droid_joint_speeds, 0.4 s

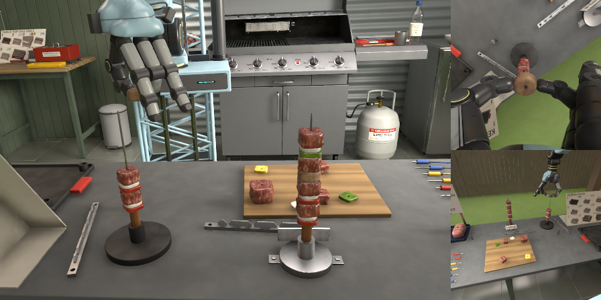R joints 3 33 8 82 -4 66 -35, 800 36 1109, -1 1 -100, 76 65 0, 32, tips 0 -30 158, 30 102 174, 0 26 160, -30 98 175. Torso joints 501. Base. Camera 1487 181 1278, -92 1 -38, 3 100 -5

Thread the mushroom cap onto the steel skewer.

[0.07, 0.09, -0.02, -0.17, 0.00, 0.09, -0.09, 0.88, 0.000, 0.000, 0.000, 0.000, 0.000, 0.000, 0.000, 0.000, 0.000, 0.000, 0.000, 0.000, 0.000, 0.000, 0.000, 0.000]
